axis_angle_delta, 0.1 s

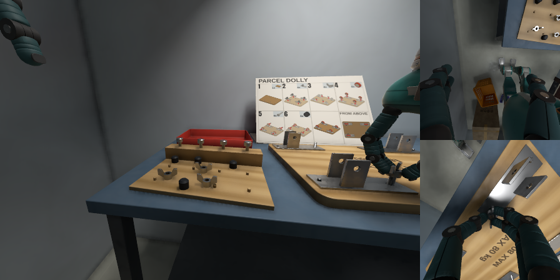R 438 -268 54, 2 6 -100, 76 65 5, 6, tips 0 -12 145, 12 12 146, -12 10 146. L 328 292 209, 0 0 -100, 0 -100 0, 126, tips 0 75 145, 12 -74 147, -12 -74 147. Base. Camera 190 12 155, 96 12 -25, 13 -99 0

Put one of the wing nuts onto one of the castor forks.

right position: 0.0 0.0 -0.8; rotation: -0.64 -0.76 0.10 0.5; gripper: 0.0; thumb: 0.0 0.4 -0.1; index: 0.0 -0.5 -0.2; middle: 0.0 -0.4 -0.2
base: 0.0 0.0 0.0
